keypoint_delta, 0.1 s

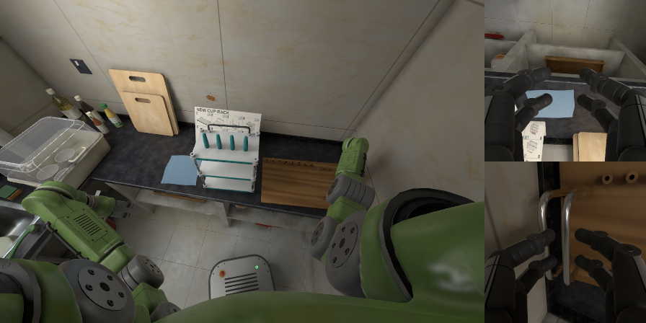R 573 750 433, 39 92 -4, -92 39 10, 22, tips 19 -19 147, 18 19 147, -18 19 147, -18 -19 147. L -485 641 219, 2 97 23, -99 -1 11, 32, tips 18 24 146, 18 -24 147, -18 -24 146, -18 24 146. Base. Camera 889, 0 81 58, 100 0 0

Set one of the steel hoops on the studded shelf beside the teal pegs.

R506512498503499500494501501t500499500i500500500m500500500r500500500 L500500500t500500500i500500500m500500500r500499500 B500500500
